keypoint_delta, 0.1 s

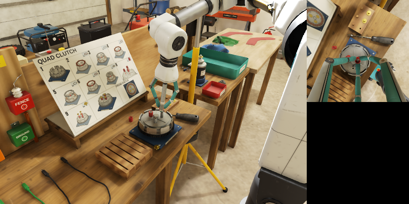R 34 489 718, -8 99 15, 79 15 -59, 13, tips 0 -13 198, 11 6 199, -11 7 199. Base. Camera 591, 0 54 84, 100 0 0

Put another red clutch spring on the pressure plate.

R501504499511503492492499507t500510496i485491494m515491494 B500500500
